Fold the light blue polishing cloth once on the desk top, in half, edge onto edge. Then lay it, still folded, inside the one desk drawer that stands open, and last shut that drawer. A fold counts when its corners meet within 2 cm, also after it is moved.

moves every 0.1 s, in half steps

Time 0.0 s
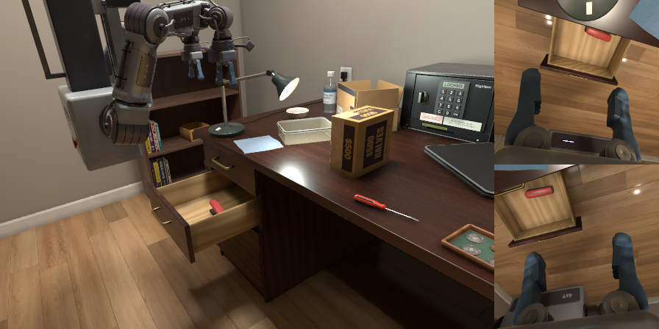C524 R479543502500600500555500416072e437496463 L445547578500600500555500416072e390502556

hold
R500496500e500496500 L500496500
R500484500e500484500 L500484500e500484500
R500466500e500466502 L500466500e500466498
R500448500e494452507 L500448500e501454494
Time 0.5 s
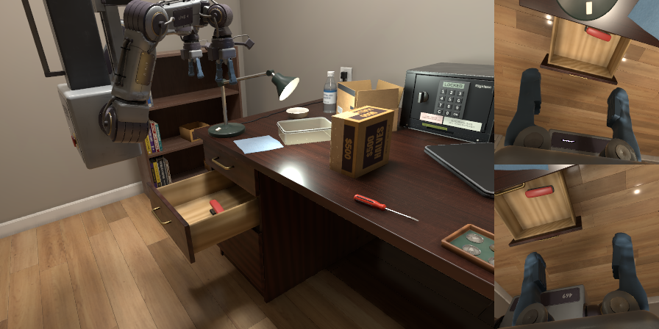C524 R479541502500600500555500416072e437494464 L445545578500600500555500416072e390500556

R500436500e489446512 L500438500e502448490
R500438500e490446510 L500438500e502446492
R500442500e494446507 L500442500e501448494
R500446500e498448502 L500446500e500448498
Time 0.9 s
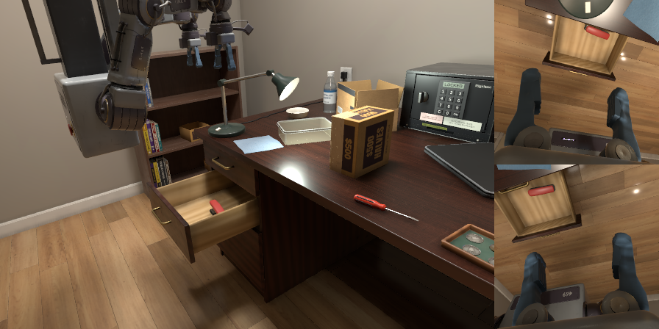C524 R479531502500600500555500416072e435485465 L445535578500600500555500416072e390491554

R500448500e500448500 L500448500e500448500
R500450500e502448498 L500450500e500448502
R500458500e510450490 L500456500e498448508
R500470500e515458485 L500470500e497456514
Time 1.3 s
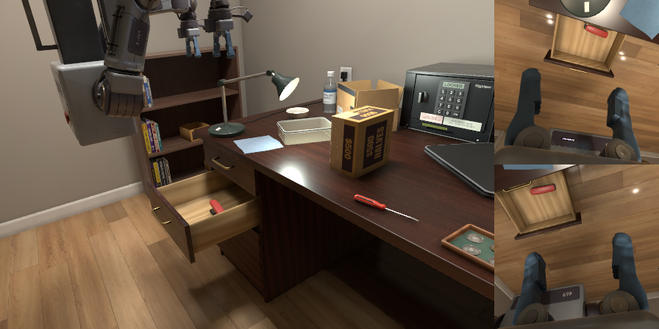C524 R479521502500600500555500416072e436476465 L445526578500600500555500416072e390482555

hold
hold
L500500500
hold
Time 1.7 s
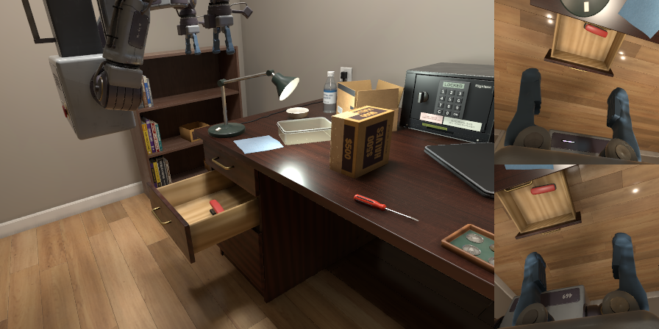C524 R479519502500600500555500416072e437473463 L445524578500600500555500416072e390479556

hold
B501497500
B505488500
B511475500
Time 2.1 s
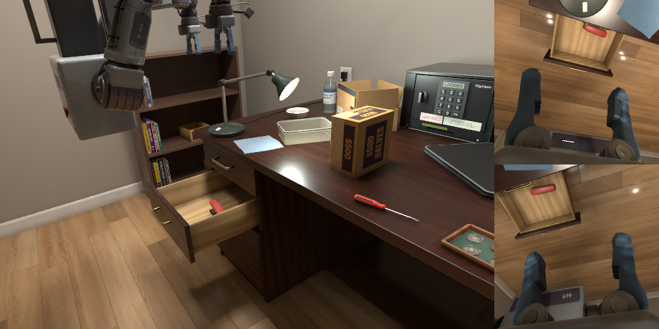C524 R481520501500600500555500416072e439473462 L447524576500600500555500416072e391479555

B516462500
B520452501
B523446501
B524443501
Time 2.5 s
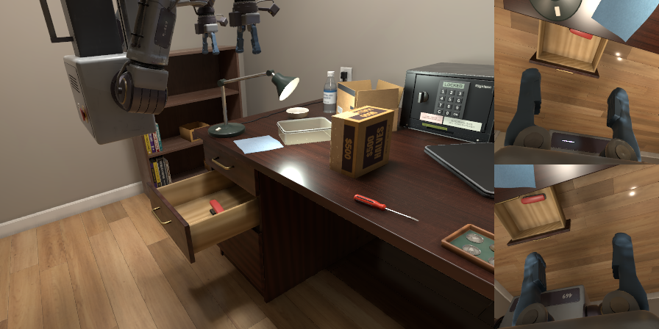C524 R498519490500600500555500416072e456473451 L463524565500600500555500416072e408479544

B524443500
R500500500 B523447500
B520455500
B515465501
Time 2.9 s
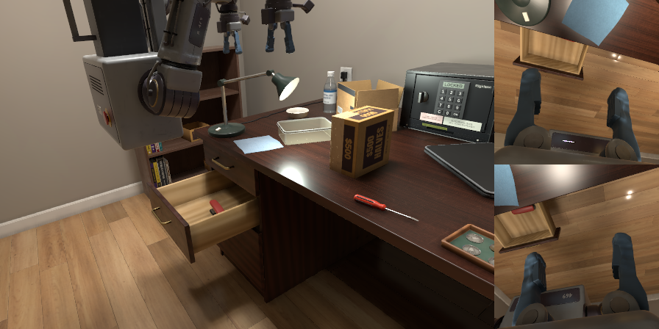C524 R521519475500600500555500416072e476473437 L486524550500600500555500416072e429479530

B510477501
B504490500
hold
hold
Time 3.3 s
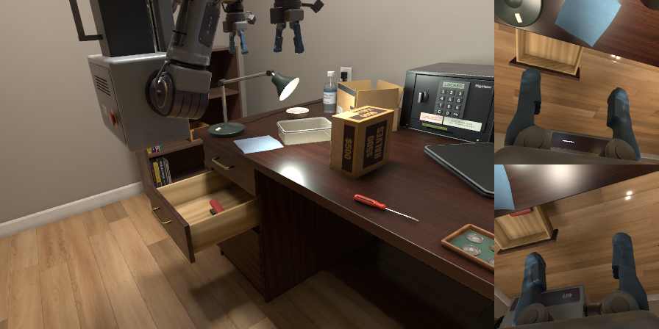C524 R524519473500600500555500416072e482473434 L489524548500600500555500416072e434479526

hold
hold
hold
hold
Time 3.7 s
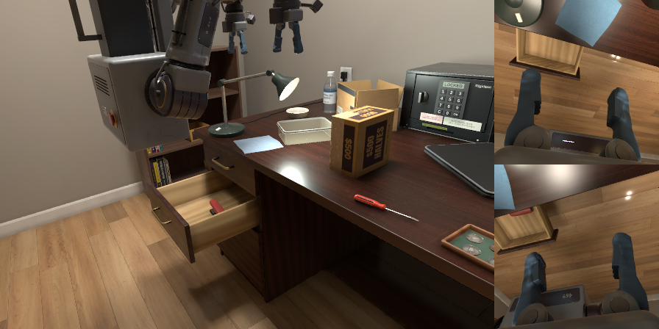C524 R524519473500600500555500416072e482473434 L489524548500600500555500416072e434479526

R503528507504486499464e526504464 L500528498501510496468e480496539
R503556515509472498500e550514437 L501558494500522492500e461496574
R503580523513460495500 L504582491500534488500e450502598
R501586527516456493500 L505590487501540484500
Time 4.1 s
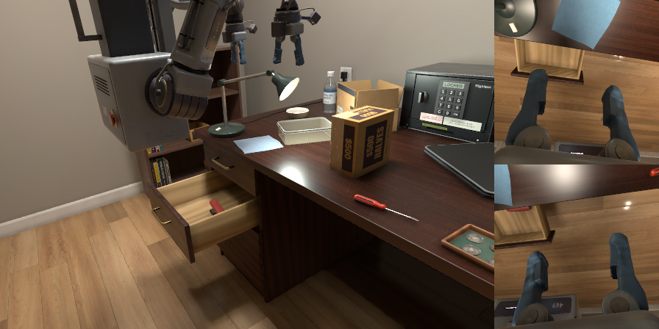C524 R524527474501600503565502424066e488475427 L489532548503600500546499411059e429479536

R503590527516454493500 L505596487500542482500
R503590527518454493500e564544456 L505600485500542482500
R500592529518452493500e560546465 L505600487500542482500
R500592529518452493500 L505602487500542482500
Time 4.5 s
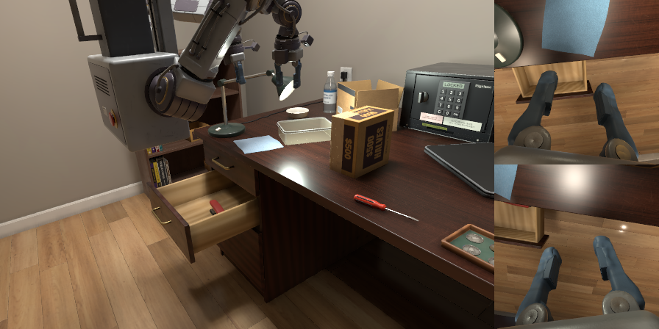C524 R525542479502599512583505444036e499481419 L490549545512599499523496403040e425483549

R501592527518452493500 L503602486500542482500
R503592527516454493500 L503602486499544484500
R503592525516454493500 L503602484499544484500
R503594525515454495500 L503602486499542484500
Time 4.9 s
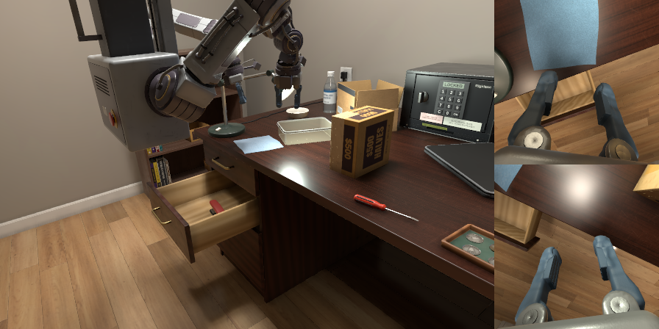C524 R525560484501597523596505473036e507488417 L491568543522597494495495400040e425490558

R501594525515452495500 L502604488499542484500
R501594525516452493500 L500604488499542484500
R501592527518452493500 L500604488499542484500e521560535
R501592525518454493500 L500602488501542484500
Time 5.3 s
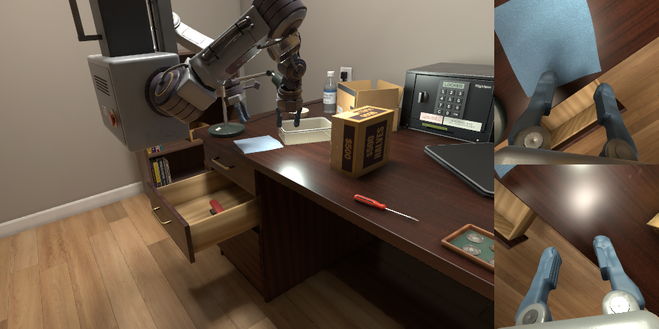C524 R525576489496595531600504501036e513495419 L491585540529595487470497405040e428498563

R502586523515456495500 L500592488501538484500
R502576521513462495500 L500578492501532486500
R502552513509474496500 L499550494500520492500
L500526500501510496500
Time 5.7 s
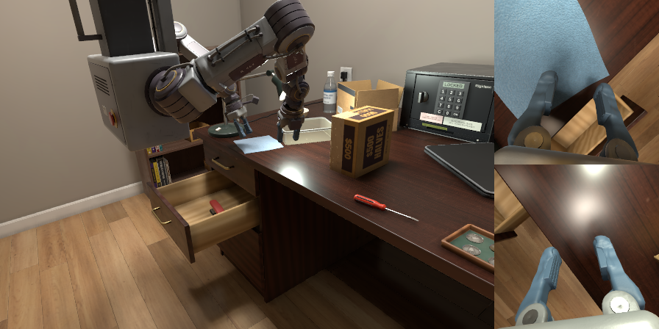C524 R525587492492593536598501522036e518502423 L491597539533593483454500411040e431507567

hold
hold
hold
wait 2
L509520496
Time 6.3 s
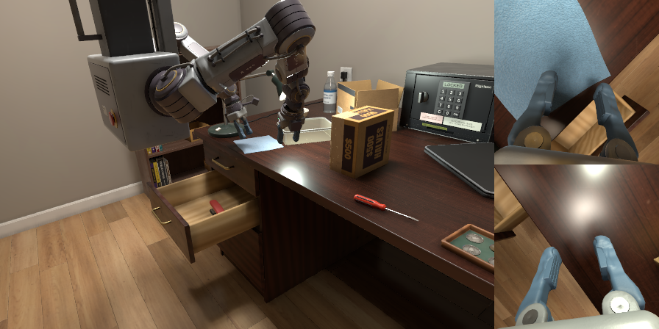C524 R525588492492593537597500522036e518503423 L492598539533593483454500411040e432507567

L516540493
L518552491
L515548495
L509540498
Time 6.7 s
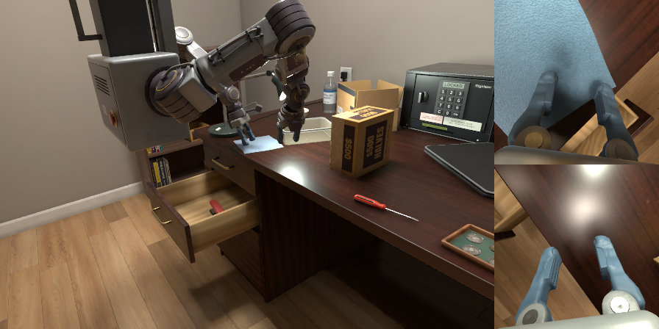C524 R525588492492593537597500522036e518503423 L494605538533593483454500411040e437512566

L504534499
L502522500
L500512500
hold
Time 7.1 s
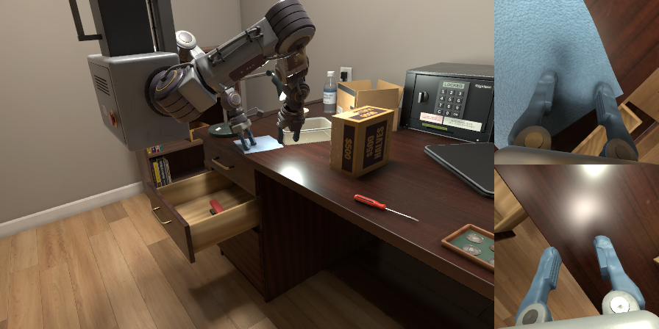C524 R525588492492593537597500522036e518503423 L495609538533593482454500411040e438515566

hold
L503504476500492500500
L508504451500484500500
L517504426500478500500
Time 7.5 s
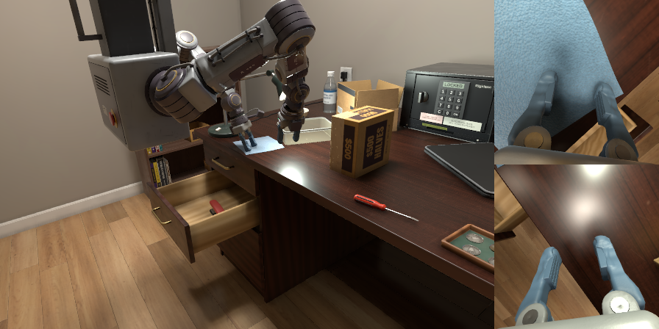C524 R525588492492593537597500522036e518503423 L496609534534593484458500409040e440515564

R500500498 L523506417500476500500e550514455
L532506415500476500500e553516448
L537506418500480500500e555518440
L543506417500482500500e554518433
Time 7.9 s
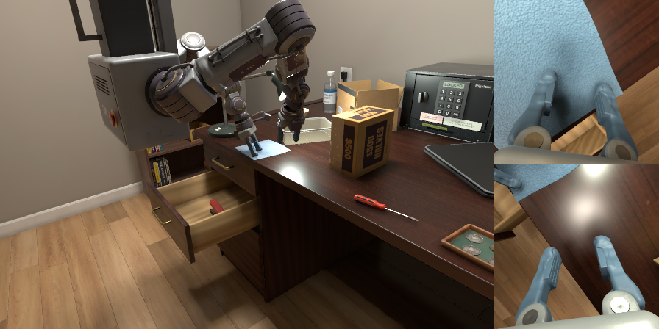C524 R525588492492593537597500522036e518503423 L502609520536593489471500404040e448517556

L547506420500484500500e550520433
L545506428500486500500
L539506440500488500500
L524506460
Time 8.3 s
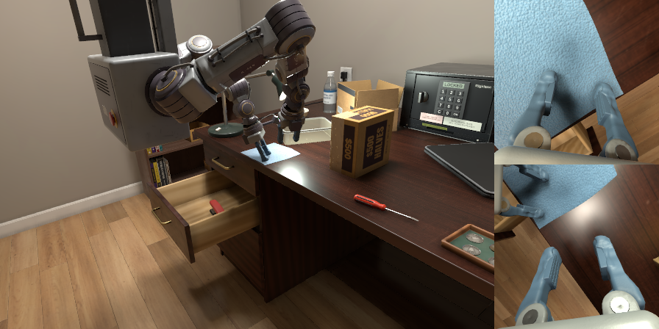C524 R525588492492593537597500522036e518503423 L509609509537593492478500402040e456519546

L511506478500496500500
hold
hold
hold
R499506504500494500500 L499484506500500500494
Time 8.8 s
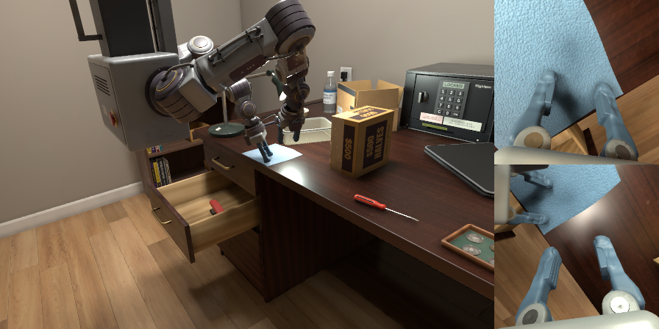C524 R525588492492593537597500522036e518503423 L510609507537593492479500402040e457520543

R498512510500490500500 L497462514500502500500
R496518518500486500500 L495454525500512500500
R496518522500484500500 L493460535500524500500
R496520522500484500500 L489476543500534500500
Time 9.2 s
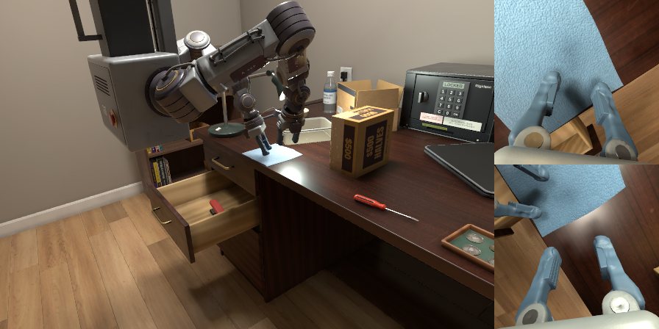C524 R525590494489593536596500529036e519505426 L509603511536593490474500404034e454515547

R498520520500484500500 L486486548500540500500
R498522520500484500500 L485492554500544500500
R498522520500484500500 L485494556500544500503
R496522520500484500500 L485494556500544500503
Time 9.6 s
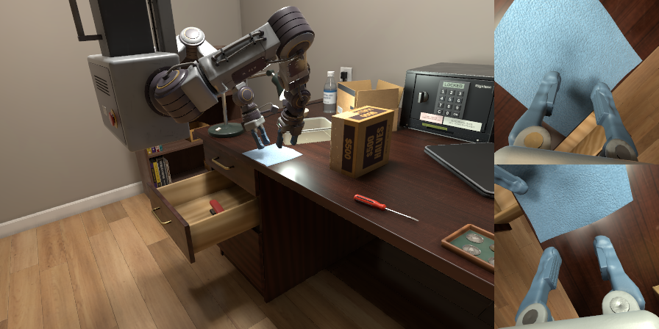C524 R524594498485593535592500538036e519507431 L507601519533593481451500413034e449512554

R496520520500484500500 L485494556500544500503
R498520520500484500500 L485494556500544500500
R498520520500484500500 L485494556500544500500
R499518516500486498500 L487494556500542500500e479500522
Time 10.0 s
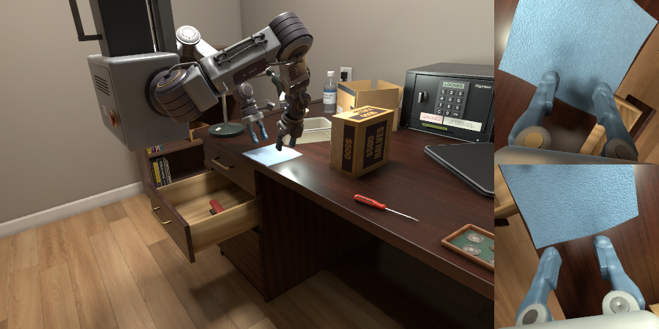C524 R524598501482593533588500547036e520509436 L504600529527593474430500428037e444511559

R497514514500488498500 L488496551500540500500
R498508508 L491498535500528500500
hold
hold
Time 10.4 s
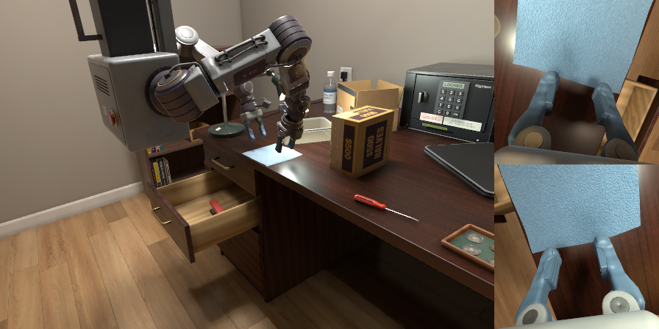C524 R523599503481593532586500551036e520510439 L502599536522593469418500442037e442511561

L500500500
hold
hold
R493518513 L508518489
R489534522 L516534481
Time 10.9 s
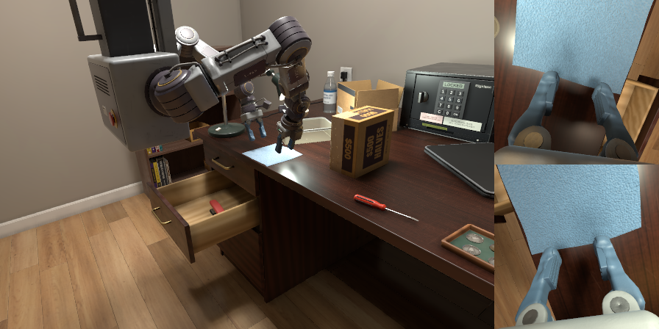C524 R523601504481593532586500551036e520511439 L503601535522593469418500443037e442511561

R487544526 L518544479
R490542520 L514542482
R493538513 L508538489
R496532507 L503532495
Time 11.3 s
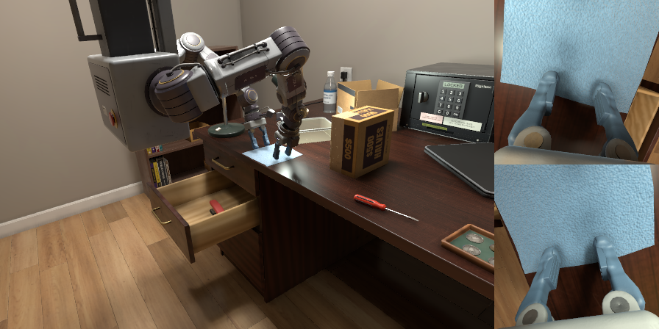C524 R521608507481593532586500551036e520516445 L505608532521593469418500443037e447517558

R500522502 L500522498
hold
L498506500502500500497
L498506500
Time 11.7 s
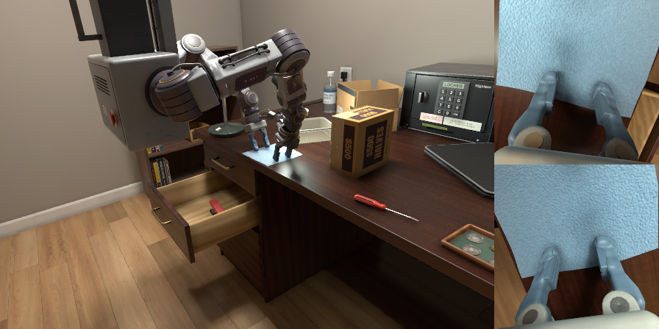C524 R521609508481593532586500551036e520517445 L505609532522593469418500443037e447518558

R498506498500500500500
hold
hold
hold
R498506498500500500490 L498506500500500500490
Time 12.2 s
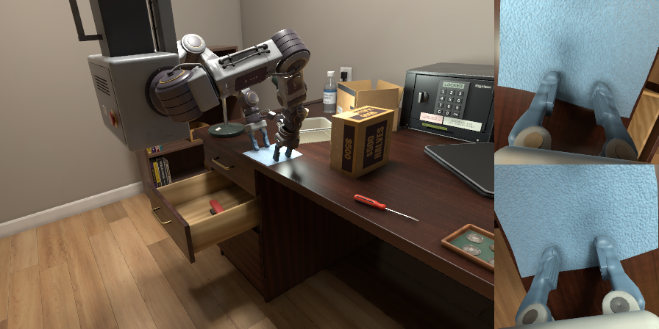C524 R521609508481593532586500551036e520517445 L506609532522593469418500443033e447518558

R498506498500500500490 L498506500500500500490
R498506498500500500490 L498506500500500500490
R498506498500500500490 L496506499500500500490
R498506500500500500490 L496506499500500502490
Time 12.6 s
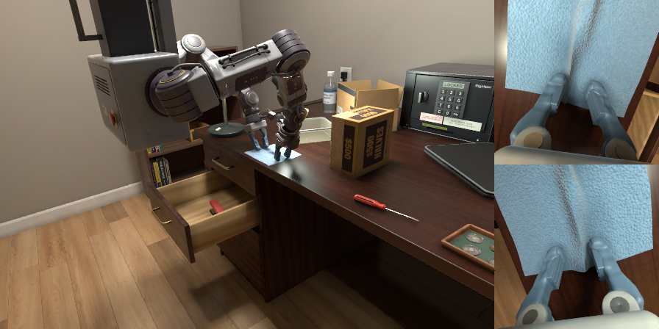C524 R521609508481593533586500551026e520518445 L506609532522593469418500443021e447518558

R498506500500500500490 L496506499500500502490
R498506498498500500490 L498504500500500500493
R498506498498500500490 L498504500500500500495
R498506498500500500492
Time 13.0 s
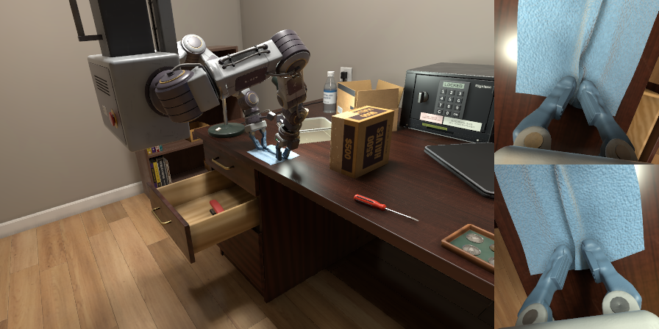C524 R521609508481593532586500551008e520518445 L506610532522593469418500443003e448519558

R498504498500500500494 L498502500500500500495
hold
hold
hold
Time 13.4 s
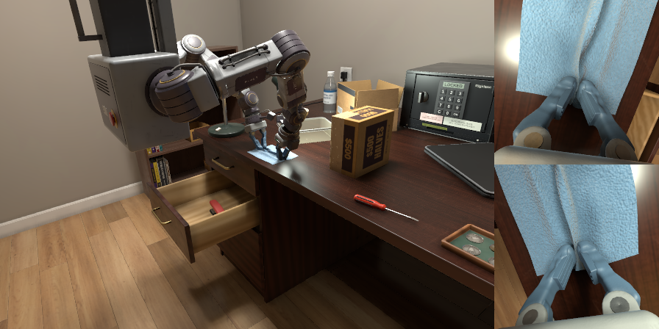C524 R521610508481593532586500551002e520518445 L506610532522592469418500443002e448519558

hold
hold
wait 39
R482486488500496500500 L482486490502504502500
R464472478500494500500 L464470478502506502500
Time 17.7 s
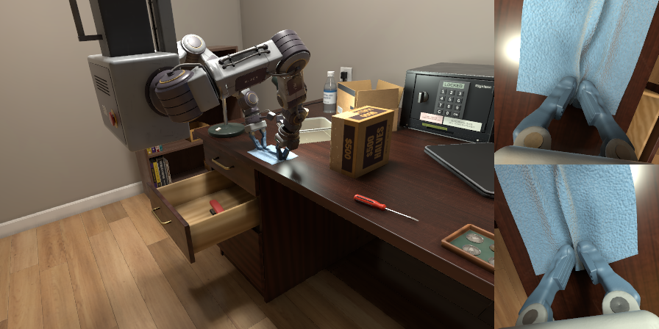C524 R521609507481593532586500552002e520517445 L505609532522593469418500443002e447518558

R445468468500494500500 L446468465500506500500
R435478460e501472465 L435476458500504500500
R428488455e501478465 L428488453e474478517
R424494452e502484468 L426492452
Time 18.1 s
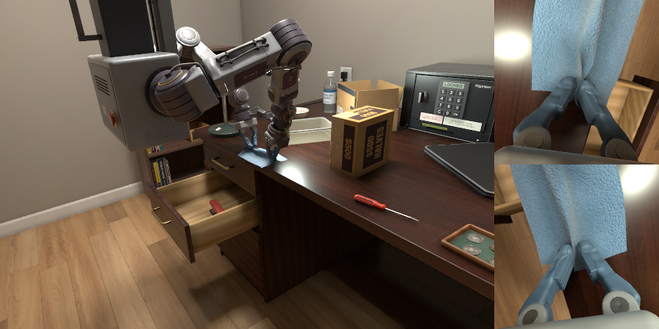C524 R511605501480593532584499554002e520512439 L495605525521593469416501445002e443512560

R424496452e502488472 L424496452
R426498454 L426498452
R426502452 L424502452
R428506455 L430506455
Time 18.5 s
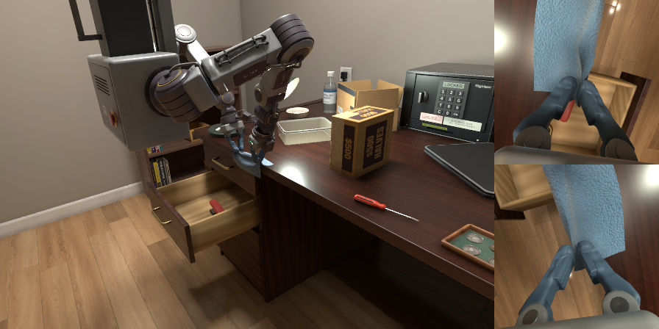C524 R498605493480593532584499554002e520510435 L482604517521593469416501445002e440509562

R444512464 L446512467
R469516481 L469516481
R509514506 L509516506
R543510527 L543512527
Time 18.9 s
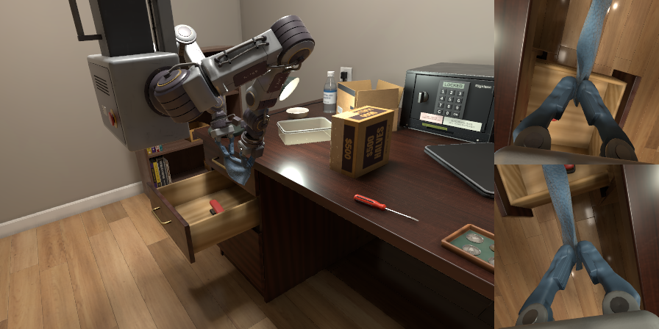C524 R492607489480593532584500554002e521511435 L476607513520593469416500445002e440510562

R567506542 L567506542
R576502546 L574500548
R576500546500500502500 L576498548500500502500
R574500546497500504500 L574500548498500502500
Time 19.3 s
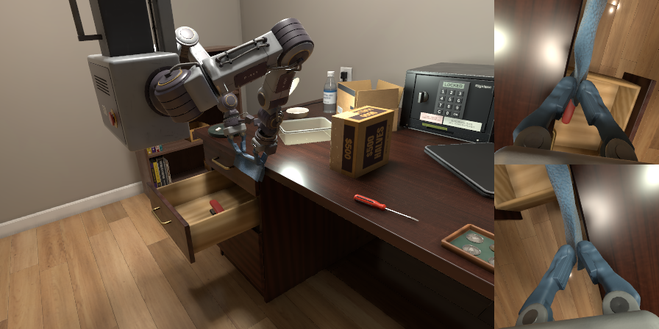C524 R503608496479593531584500554002e520512438 L487607520520593469416499446002e442512561

R574502548497500504500 L574502548497500504500
R574502548497500504500 L574504548497500504500
R569502545497500504500 L569504545497500504500
R562502537497500504500 L560504537497500504500
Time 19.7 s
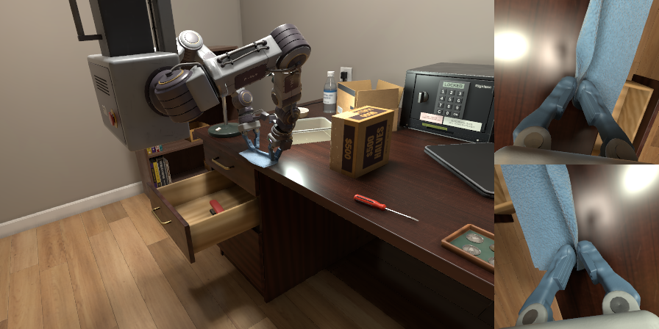C524 R516608504477593529584504554002e520515444 L500608528517593467416496446002e446516559

R540502524 L540502524
hold
hold
L500500500
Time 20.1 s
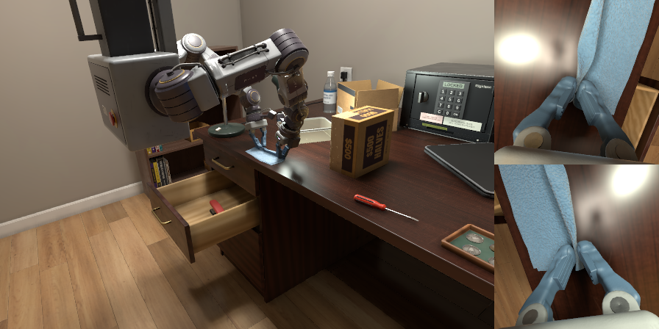C524 R521608507476593529584505554002e519517447 L505608532517593466416495446002e448518557

hold
hold
hold
R505500503502500498540 L505500503500500498540
R511498508503500495540 L509498506503500496540
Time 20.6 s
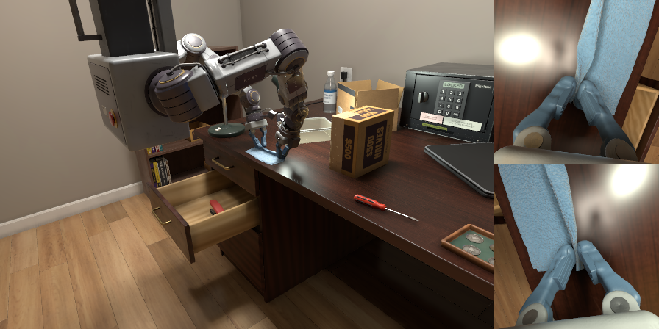C524 R521608508476593529584504554004e519517447 L505608532517593466416496446005e448518557

R516498509506500493540 L513498509505500495540e500504502
R516494509506500491540 L514496509506500493540
R517486508506500489540e502496490 L514492511506500491540
R517476506507500487540 L514484511506500489540
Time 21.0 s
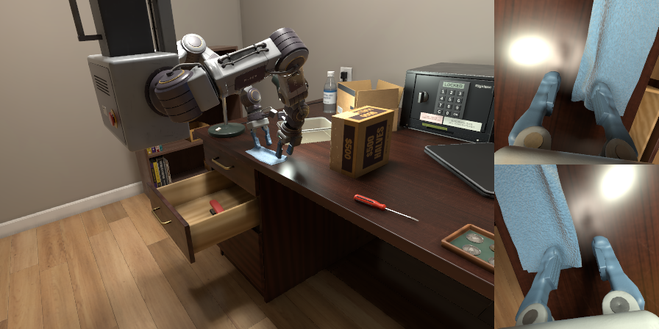C524 R524607509481593532584498554037e519517446 L508607534521593469416501446038e448518557

R516462503509500484539 L510472512507500487536
R509454498512500480500 L508462512509500484500
R484456487518500473500 L495458503513500478500
R457464473521500468500 L480458490518500473500
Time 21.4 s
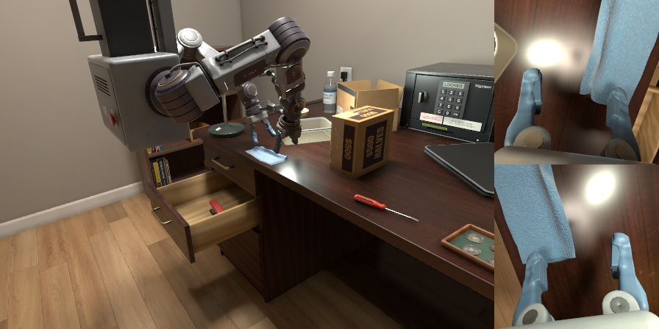C524 R525600509491592539583485554069e519511441 L509602535529592474416511446070e445513559

R440476455522500470500 L459468469520500469500
R439486439519502477500 L446478452523498466500
R460498416510504500500 L449494439525498466500
R480510396500506522500 L461510431527496469500
